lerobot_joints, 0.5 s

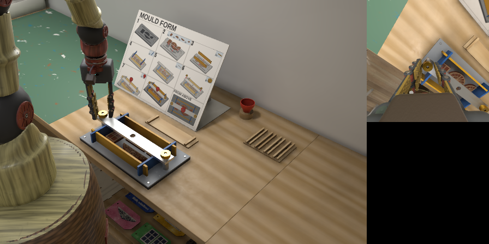R joints -72 10 41 105 0 25 -13, 171 427 78, 0 -1 -100, 99 -11 0, 37. Torso joints 255. Base. Camera 319 -649 834, 8 79 -60, 100 -10 1
{"j1.pos": -71.6, "j2.pos": 9.7, "j3.pos": 40.9, "j4.pos": 104.9, "j5.pos": 0.4, "j6.pos": 24.6, "j7.pos": -12.6, "grip.pos": 28, "t1.pos": 255.3, "forward.pos": 0.0, "left.pos": 0.0, "turn_left.pos": 0.0}

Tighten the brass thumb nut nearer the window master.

{"j1.pos": -71.7, "j2.pos": 9.6, "j3.pos": 41.0, "j4.pos": 104.9, "j5.pos": 0.5, "j6.pos": 24.4, "j7.pos": -40.8, "grip.pos": 14, "t1.pos": 255.3, "forward.pos": 0.1, "left.pos": 0.0, "turn_left.pos": 0.0}
